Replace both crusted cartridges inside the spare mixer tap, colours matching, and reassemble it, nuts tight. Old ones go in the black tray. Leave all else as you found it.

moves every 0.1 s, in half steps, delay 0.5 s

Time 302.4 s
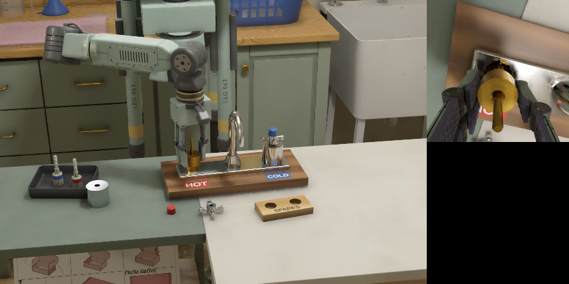C526 R487694623500600500595500532039e408638666

R500500500500604500500e502492504
R500500500500582500500e500506496
R500500500500558500500e499510494
R500500500500544500500
R500500500500540500500
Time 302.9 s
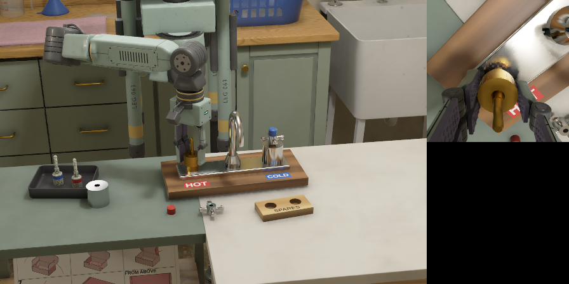C526 R487694623500600500579500439039e408638665

R500500500500528500500
hold
hold
R502500499500504500524
hold
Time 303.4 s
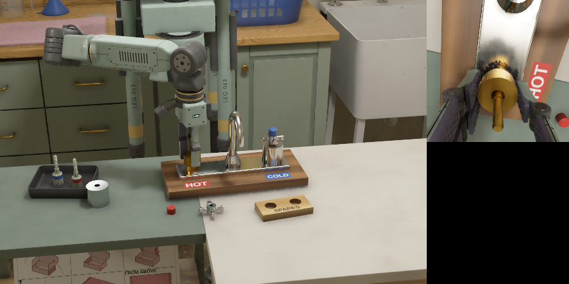C526 R487694623500600500531500405039e407638665

hold
hold
hold
hold
R500498500
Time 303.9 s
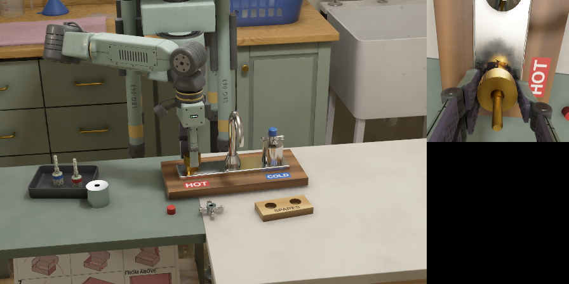C526 R487694622500600500523500403043e408637666

R500484500500502500500
R500466500500504500500
R500438500500510500500e509474509
R497418499500516500500e511466512
R484418495500520500500e507466519
R466434486500522500500e498474526
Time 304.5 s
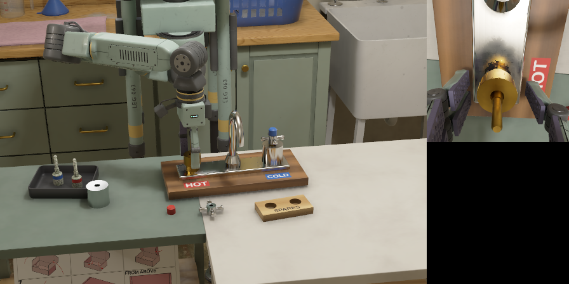C526 R487694623500600500522500402063e408636666

R434464473500520500500e483494533
R408486462501520502500e474510536
R394498456501520502500
R394500456500520500500
R394502456498520501500
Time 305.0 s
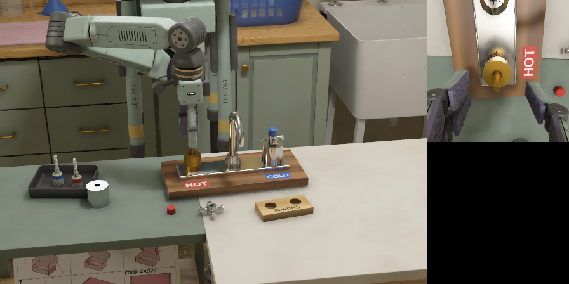C526 R486678622501600500512500401063e410630669

R394508456499520503500
R396520455499520503500
R402536458500520500500e482530509
R415562465498520501500e480540506
R434580473499520503500
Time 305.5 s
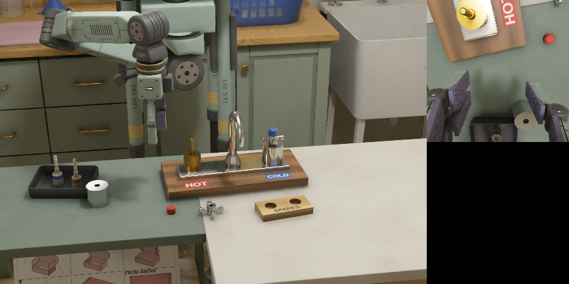C526 R463673613501600500493501400063e404631678

R462580484499520503500
R484564490498518501500
R496536497498512501500
hold
hold
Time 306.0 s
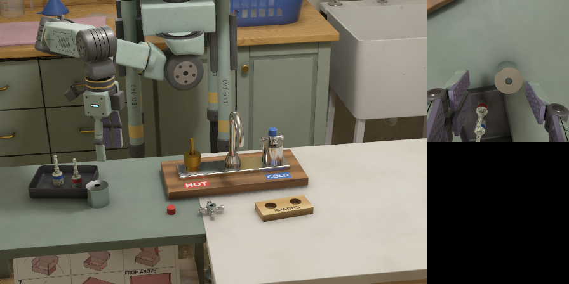C526 R438680603501600500475501403063e399638682

hold
R500518500
R502536499
R502540499
R502532499
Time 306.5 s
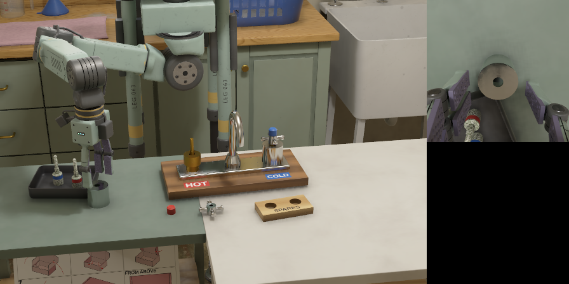C526 R432694600500600500463500407063e397643683

R500516500
hold
hold
R500500500
R500500500500500500478
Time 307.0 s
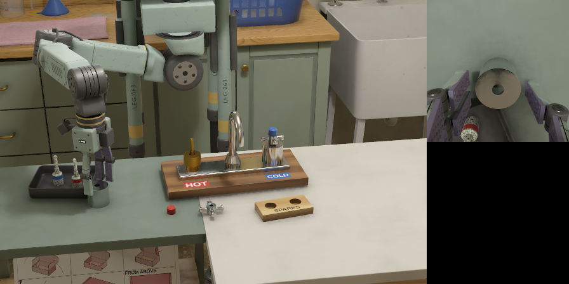C526 R433699600500600500463500407063e396646683

R500502500
R497502499
hold
hold
hold
hold
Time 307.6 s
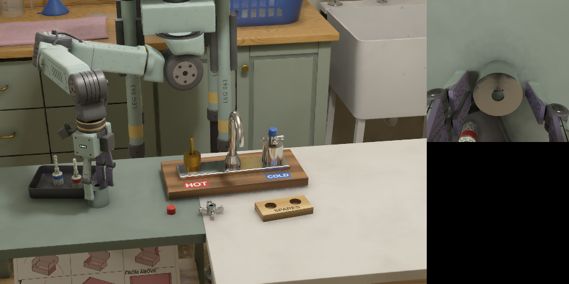C526 R433701600500600500463500407062e396646683

hold
R500496500
R500480500
R500458500
R503428501500496500500
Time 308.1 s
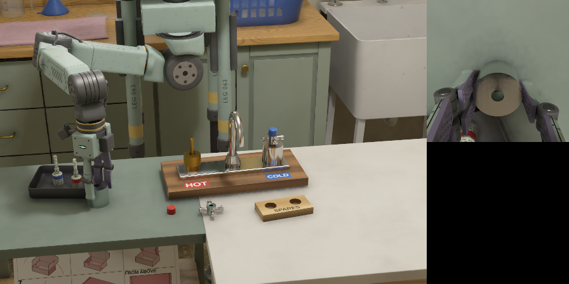C526 R432701600500600500463500407049e396647683

R508408503500490500500
R520396508500486500500e517460493
R531400513500486500500
R551414521500486500500
R569428529502484499500
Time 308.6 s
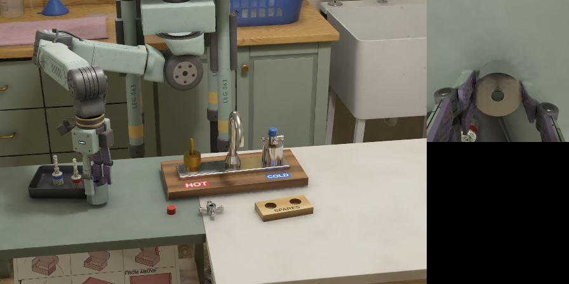C526 R432697600500600500463500407049e396645683

R584452535502484499500
R594468539500486500500
R597486540500486500500
R601494542502484499500e518486479
R598500542502486499500e520490474
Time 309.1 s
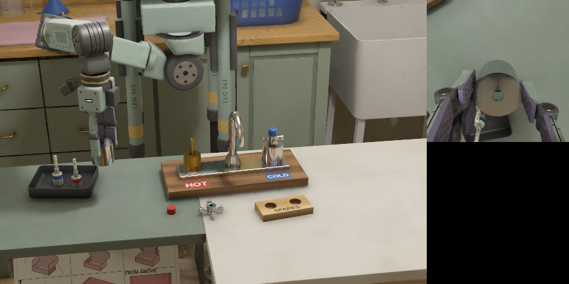C526 R439673603500600499473499404049e401634682

R597502540502486499500
R595504541502486499500
R587510538501486497500
R560518525499488498500
R534524514499490498500
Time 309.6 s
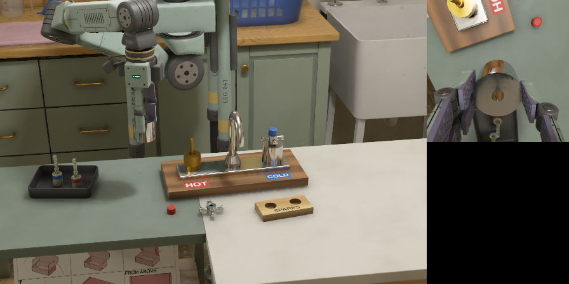C526 R465665614500600500488500401049e407626677

R513520504
R503508501502498499500
hold
hold
R499522498
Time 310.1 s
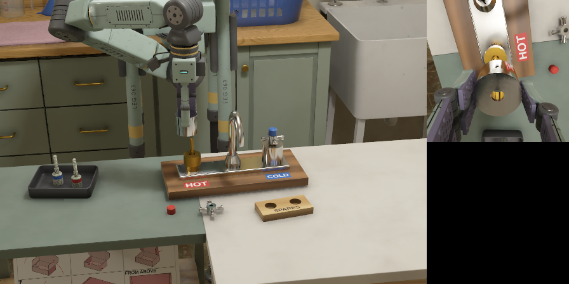C526 R486667622499600500500500400049e412623672

R499544498
R500566500e486528489
R500576500e481548481
R500570500e482562473
R500556500e485552481
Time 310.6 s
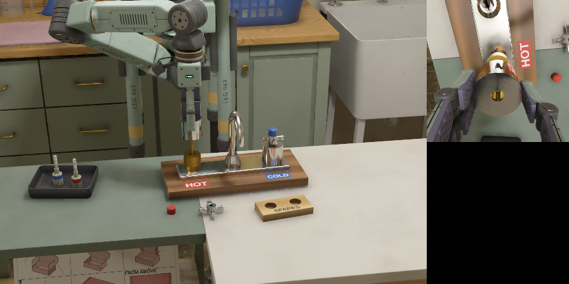C526 R487669623500600500502500400049e412624671

R500528500
hold
hold
hold
R500504500
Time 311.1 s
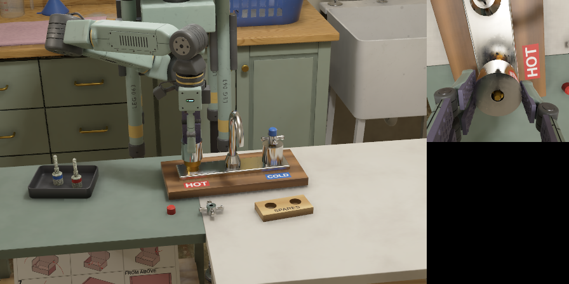C526 R487686622500600500502500400049e409633667

R501508502
R501512502
R500514500
R500510500
hold
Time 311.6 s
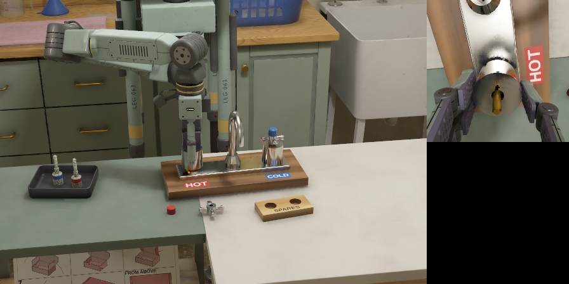C526 R487689622500600500502500400049e408636666

hold
R500500500500500500521
hold
hold
hold
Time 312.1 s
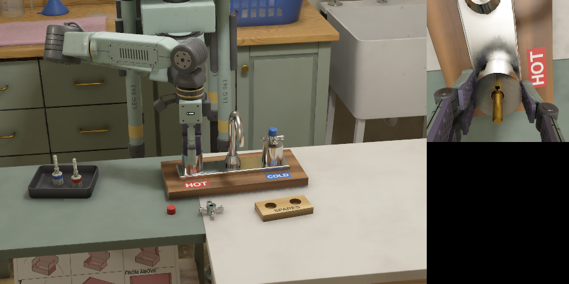C526 R487692623500600500502500400049e408637666

hold
hold
R500494500
R500480500
R500456500500498500500
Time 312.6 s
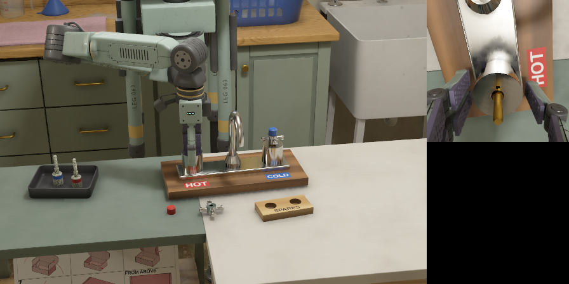C526 R487692623500600500502500400066e408637666

R500432500500496500500
R503426492500494500500
R507434478500494500500e519480488
R515454451500492500500e532488466
R525480422500494500500e545496447
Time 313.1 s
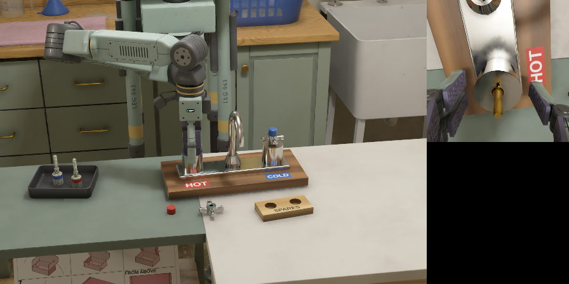C526 R487689623500600500502500400070e408636666

R531500403500494500500e553504437
R533516398500494500500
R530536406498494501500
R529556413498494501500
R522576430497494499500
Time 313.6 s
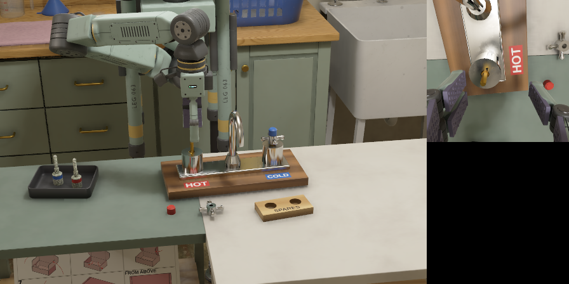C526 R489673616500600500508500400070e413630664

R516592449497494499500
R508592469497492499500
R506576486498492501500
R502550495
R500522500
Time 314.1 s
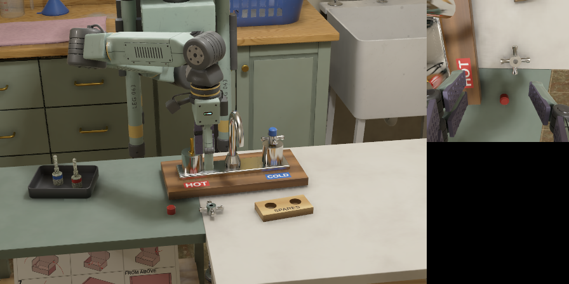C526 R497681592500600501513501401070e426634648

hold
hold
hold
R500520500
R498538501e492526497
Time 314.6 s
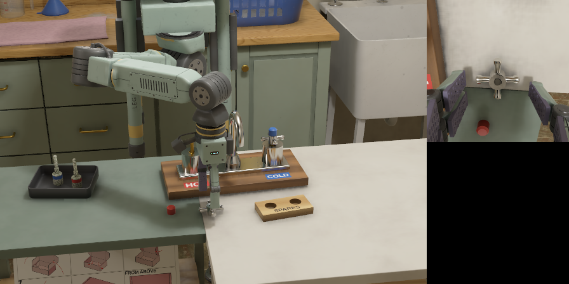C526 R499700586500600501518501402070e428643642

R498542501
R499532498
R500516500
hold
hold
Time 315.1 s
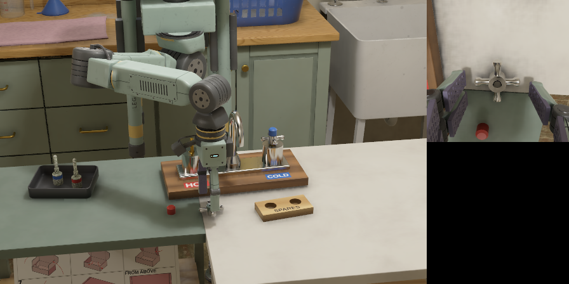C526 R499702586500600500518500402070e428644642

R500500500500500500474
hold
hold
hold
R498500501
hold
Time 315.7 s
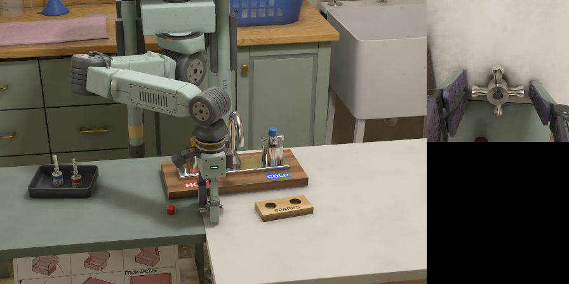C526 R498708586500600500518500402070e427648641

hold
hold
R500496500
R500480500
R500456500
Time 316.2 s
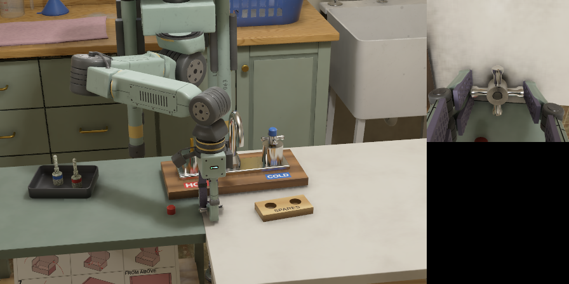C526 R498708586500600500518500402056e427648641

R501426502
R498404505
R494396519
R489402535
R482416557
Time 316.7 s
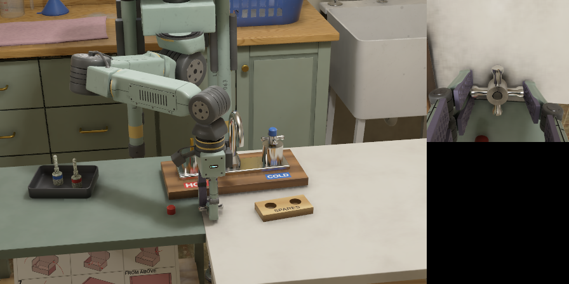C526 R498706586500600500518500402055e427647641

R476430575e463468546
R473454591e452482552
R470472599
R468492600
R469506593
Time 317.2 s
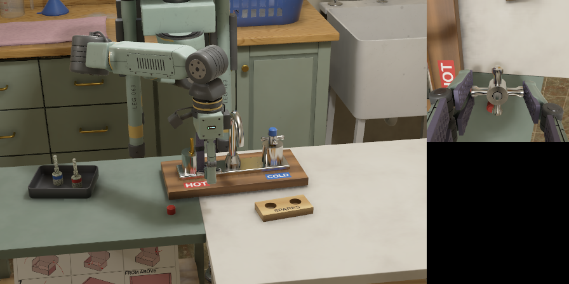C526 R497683590500600500518500402055e427636646

R479520567
R488526538
R497520515
hold
hold
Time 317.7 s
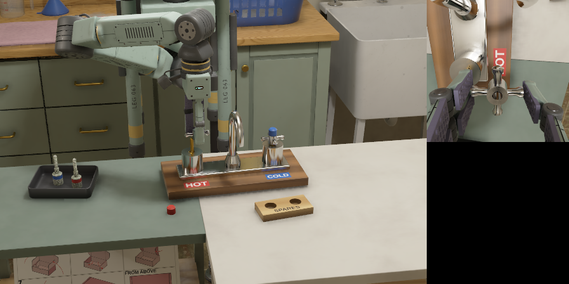C526 R490672613500600499518499402055e416630660

hold
R499504498
R499506498
R500510500
R500514500
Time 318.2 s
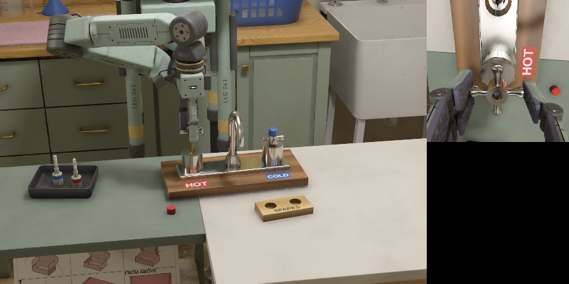C526 R487676623500600500518500402055e410632666

R500518500
R500522500
R500524500
R500526500e496518493
R500532500
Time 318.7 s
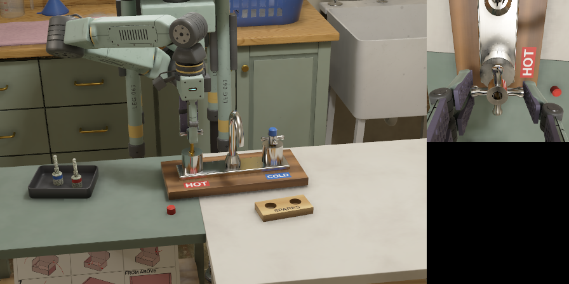C526 R487678623500600500518500402055e410632666

R500532500
R500532500
R499532498
hold
hold
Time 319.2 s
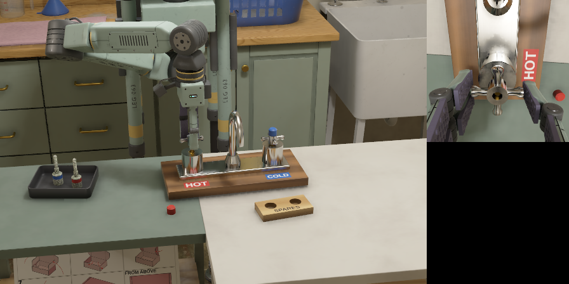C526 R487682623500600500518500402055e409634666

R500506500
R500500500
R500498500
hold
hold
